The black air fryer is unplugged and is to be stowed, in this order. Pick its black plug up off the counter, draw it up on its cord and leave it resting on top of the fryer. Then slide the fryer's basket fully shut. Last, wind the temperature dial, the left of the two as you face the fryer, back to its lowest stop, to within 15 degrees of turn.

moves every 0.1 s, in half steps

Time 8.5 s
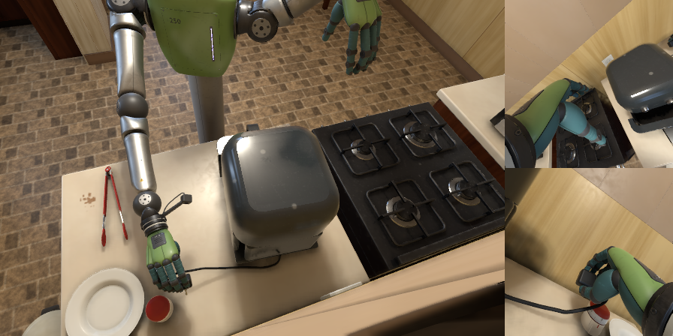C559 R468691279539564434524424440030t514523624i521568625m504568626r487561621l472562609e416671403 L555597383500600500464500593096t515512623i521394624m504394625r487393622l472396602e587583472

hold
R502486500500498498500
R506472501501498496500
R511452505501496492500
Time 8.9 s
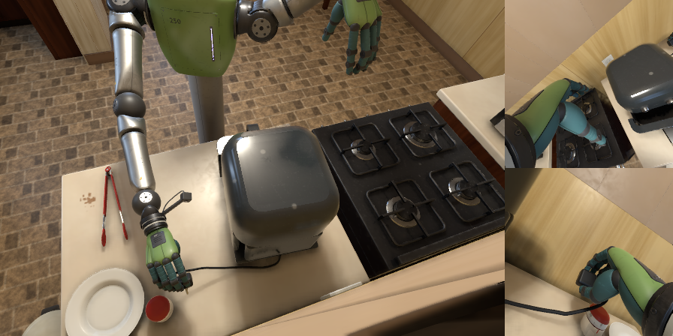C559 R469686279541564435523424440030t514523624i521568625m504568626r487561621l472562609e414670403 L555597383500600500464500593096t515512623i521394624m504394625r487393622l472396602e587583472

R515434508502494486500
R526416512503492481500
R531406516503492481500
R535406517503490481500
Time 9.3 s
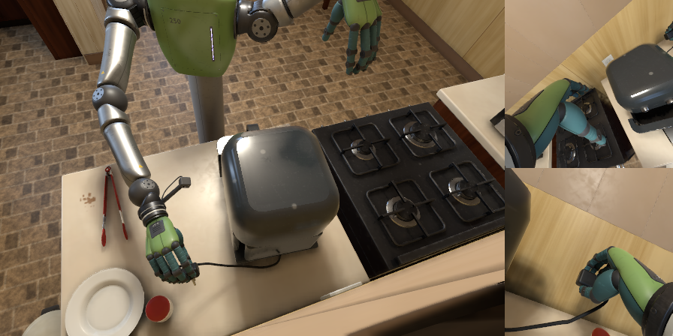C559 R476668282552559438516422439030t514523624i521567625m504568626r487561621l472562609e404659399 L555597383500600500464500593096t515512623i521394624m504394625r487393622l472396602e587583472

R541404516503488481500
R549410517504488483500
R553406521502488484500
R558412524500488486500
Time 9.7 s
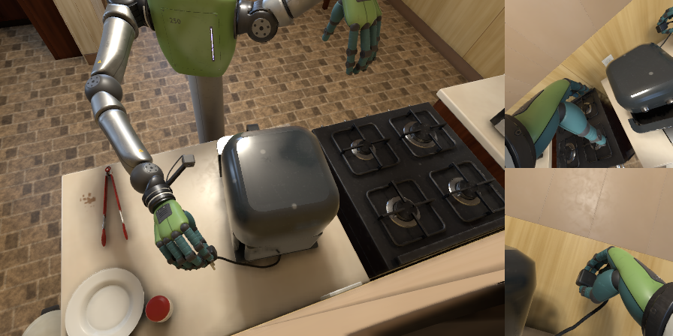C559 R487647286565552445511422439030t514523624i521567625m504568626r487561621l472562609e405648396 L555597383500600500464500593096t515512623i521394624m504394625r487393622l472396602e587583472

R562420525500488488500
R571428528499488492500
R575436532497490494500
R582444539495488497500
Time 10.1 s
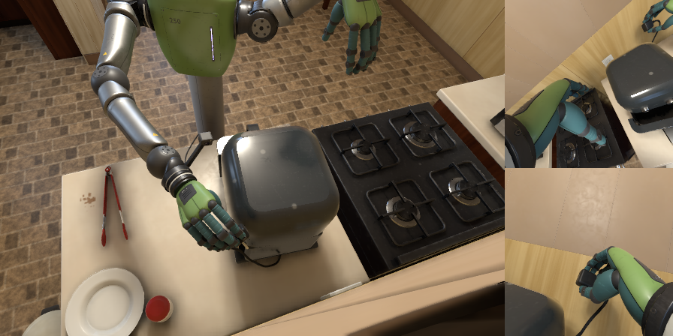C559 R503632292572548450512420441030t514522624i521567625m504568626r487561621l472562609e413640396 L555597383500600500464500593096t515512623i521394624m504394625r487393622l472396602e587583472

R585454544494486499500
R584466553494484503500
R583478561495480507500
R570490565495472511500t502529491
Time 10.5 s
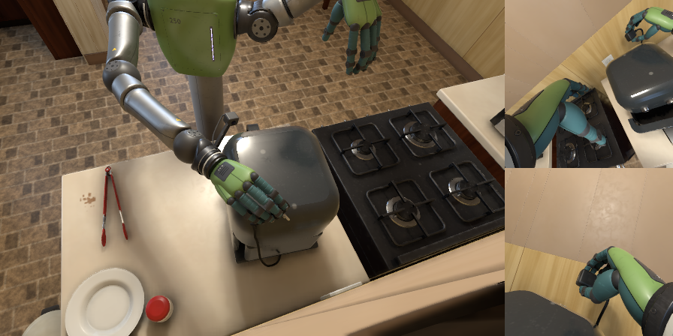C559 R522626305577548459522419446030t514522624i521567625m504568626r487561621l472562609e421636397 L555597383500600500464500593096t515512623i521394624m504394625r487393622l472396602e587583472

R553500563496468515500e512492502
R535506560496468517500e500486500
R520508556498466516500e496482499
R509510551500466516500e496480501
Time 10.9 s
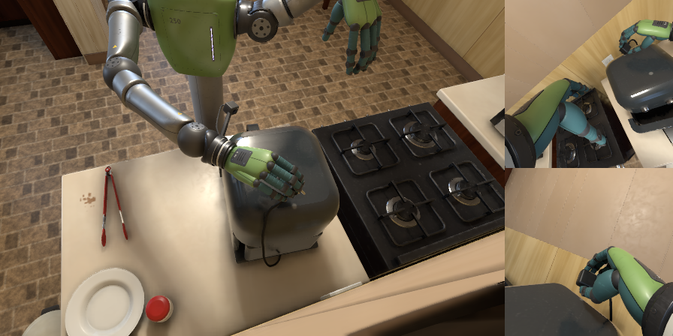C559 R529628318579557478545422456030t513522624i521567625m504568626r487561621l472562609e422633397 L555597383500600500464500593096t515512623i521394624m504394625r487393622l472396602e587583472

R507510549500466516500e500482502
R503512548499468518500
R501510548499468518500
R496508543500472516500t505529491
